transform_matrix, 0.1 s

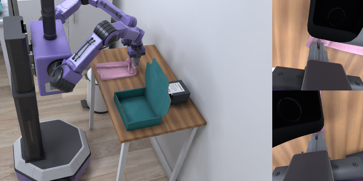R 536 -5 86, 12 0 -99, 99 -1 12, 4. L 536 104 86, 11 -12 -99, -99 1 -12, 4. Base. Camera -65 -1279 1151, 33 66 -67, 93 -33 13
right matrix: 0.012 0.993 0.118 0.536 1.000 -0.012 0.001 -0.005 0.002 0.118 -0.993 0.086; gripper: 0.004
left matrix: -0.020 -0.993 0.114 0.536 -0.992 0.005 -0.124 0.104 0.123 -0.116 -0.986 0.086; gripper: 0.004
base: 0.000 0.000 0.000

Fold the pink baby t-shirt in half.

right matrix: 0.013 0.988 0.157 0.514 1.000 -0.012 -0.005 -0.005 -0.003 0.157 -0.988 0.093; gripper: 0.005
left matrix: -0.029 -0.988 0.153 0.514 -0.992 0.010 -0.122 0.105 0.119 -0.155 -0.981 0.093; gripper: 0.005
